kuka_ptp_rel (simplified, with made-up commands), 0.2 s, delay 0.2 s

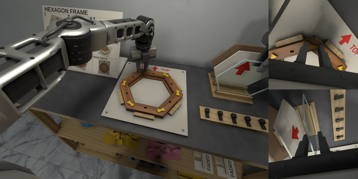R joints 92 40 -81 60 -94 100 -70, 563 -318 178, 0 0 -100, -100 0 0, 24. L joints 85 5 -100 34 -84 80 -121, 602 103 47, 0 0 -100, 50 -87 0, 27. Torso joints 415. Base. Camera 114 19 446, 65 16 -74, 25 -97 0

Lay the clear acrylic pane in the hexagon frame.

R: PTP_REL {A1 -0.09, A2 0.23, A3 0.01, A4 0.42, A5 0.01, A6 -0.10, A7 0.18}
L: PTP_REL {A1 0.57, A2 0.51, A3 0.09, A4 1.12, A5 0.02, A6 0.35, A7 0.58}
L: GRIP(0.0)
